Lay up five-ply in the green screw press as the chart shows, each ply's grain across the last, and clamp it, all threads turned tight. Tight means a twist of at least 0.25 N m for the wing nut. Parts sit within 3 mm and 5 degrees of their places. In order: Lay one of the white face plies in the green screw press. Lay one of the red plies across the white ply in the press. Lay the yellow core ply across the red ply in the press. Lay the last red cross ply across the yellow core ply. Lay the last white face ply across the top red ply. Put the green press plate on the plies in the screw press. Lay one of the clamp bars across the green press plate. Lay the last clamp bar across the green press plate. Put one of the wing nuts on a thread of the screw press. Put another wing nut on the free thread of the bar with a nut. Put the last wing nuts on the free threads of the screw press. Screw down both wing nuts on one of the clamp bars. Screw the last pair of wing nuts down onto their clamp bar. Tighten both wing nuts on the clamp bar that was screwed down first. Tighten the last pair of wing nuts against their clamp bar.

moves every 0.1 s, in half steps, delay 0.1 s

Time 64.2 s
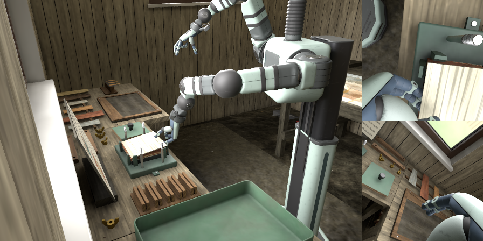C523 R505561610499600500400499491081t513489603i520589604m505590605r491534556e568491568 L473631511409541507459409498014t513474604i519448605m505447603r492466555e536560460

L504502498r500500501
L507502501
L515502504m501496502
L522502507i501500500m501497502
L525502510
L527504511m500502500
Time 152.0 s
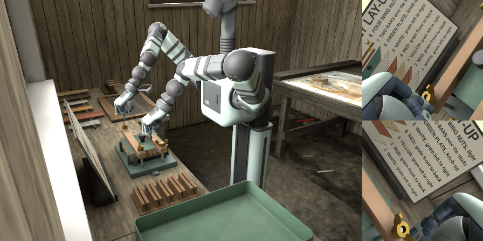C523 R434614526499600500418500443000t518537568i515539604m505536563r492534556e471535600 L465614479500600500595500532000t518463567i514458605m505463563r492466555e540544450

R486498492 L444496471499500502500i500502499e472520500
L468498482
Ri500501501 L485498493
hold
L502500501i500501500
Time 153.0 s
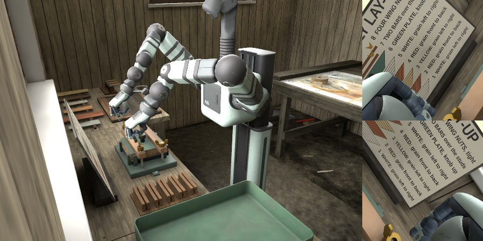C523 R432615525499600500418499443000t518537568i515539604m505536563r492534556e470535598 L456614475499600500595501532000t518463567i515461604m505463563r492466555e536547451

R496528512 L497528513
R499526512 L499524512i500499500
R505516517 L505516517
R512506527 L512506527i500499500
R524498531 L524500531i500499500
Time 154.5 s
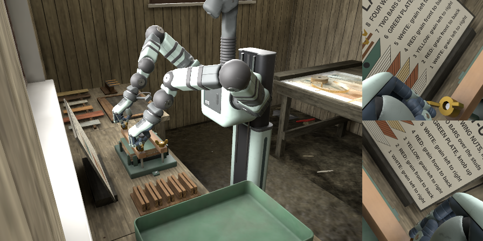C523 R433620521499600500418499443000t518537568i515537604m505536563r492534556e468537594 L457620472499600500595501532000t518463567i515462604m505463563r492466555e536550449

R488500554i499504501 L491500557i499494502
R515498555i499505501 L518498555
R539498544i499503501 L539496544
R554498519i499503501 L552496518
R554498489 L554498489i500502500
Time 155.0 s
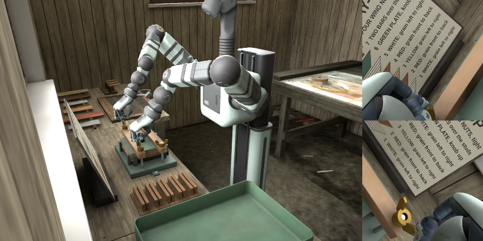C523 R437620532499600500418499443000t518537568i514544606m505536563r492534556e470536603 L461620482499600499595501532000t518463567i513452607m505463563r492466555e535547452

R541500464i500499500 L540500465i500504499
R521500448 L520502449i500505499
R494500447i500498499 L492502445i500505499
R469502455i500498499 L466502456i501505498e494522488
R452504480i500499499 L452502480
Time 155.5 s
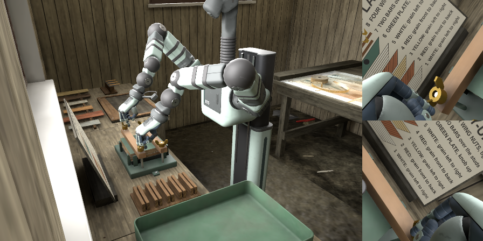C523 R439620521499600500418499443000t518537568i515539604m505536563r492534556e470535593 L463620471499600500595501532000t518463567i515462604m505463563r492466555e541550446

R447504509i500501500 L449502510
R458502533e481516531 L460500535i500499500
R478500551i499504502 L481498554
R502498555i499505502 L507498556
R529498551 L532496550
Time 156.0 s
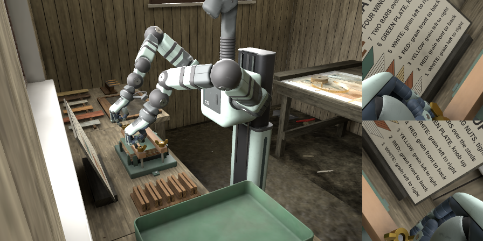C523 R431621528499600500418499443000t518537568i514542605m505536563r492534556e468538600 L456620478500600500595500532000t518463568i515462604m505463563r492466555e532549452

R548498530i500499500 L549496528i500499500
R557498502i500498500 L558498500i499499500
R547498473 L548500472
R528500451i500497499 L528500451e537520463
R503502444i500496499 L499502446i499496501
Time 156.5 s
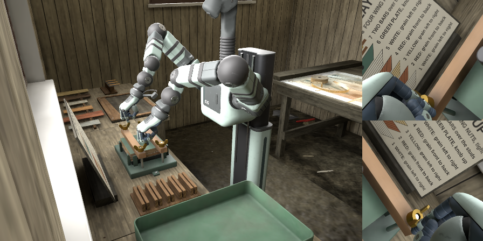C523 R441621527499600500418499443000t518537568i514542605m505536563r492534556e471534598 L466620477499600500595501532000t518463567i515462604m505463563r492466555e540549447

R478502450i500496499 L474502452
R458502472 L457502474i499495501
R447502499i500501500 L449500500i499495501
R453502524 L455500525i499494501
R468500546i499505502 L470500548
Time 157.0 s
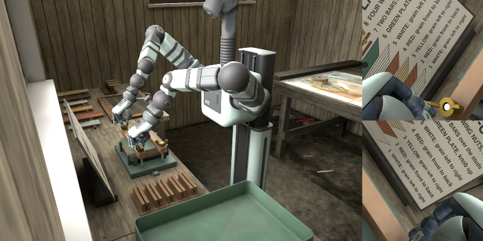C523 R432621522499600500418499443000t518537568i515535602m505536563r492534556e468537594 L457620472500600500595500532000t518463567i515462604m505463563r492466555e535551448

R492498555i499506502 L497500556i498494501
R518498555 L522498553i499496501
R541498538e508496529 L543496536i499496500
R556498513e509492505 L556496513
R552498485e509490476 L552498485i499498500
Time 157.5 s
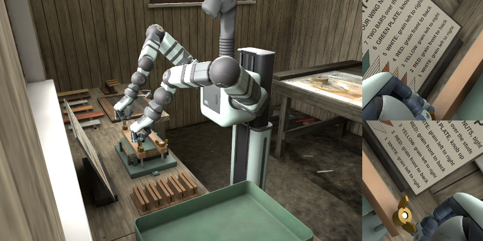C523 R437621532499600500418499443000t518537568i514541605m505536563r492534556e470536603 L462620482499600500595501532000t518463567i514457605m505463563r492466555e535548451

R538498459e507492452 L539500460i499499499
R515500446e501500444 L514502447
R488502447e493510451 L487502446i499498500
R466502463i499502501e485516468 L463502463i499496500
R449502488i499504501 L449502488
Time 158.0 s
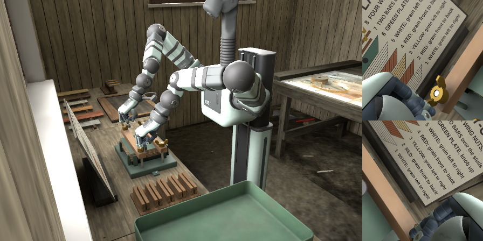C523 R439621521499600500418499443000t518537568i515537604m505536563r492534556e469536592 L463621471499600500595501532000t518463567i515461604m505463563r492466555e540551445

R450502514i499506502 L452504516
R462504539i499506502 L463502540
R483504550i499503501 L485502552i499494501e465498526
R506500553i499503501 L509500553i498493501e478498518
R525498543 L528498542i498493501
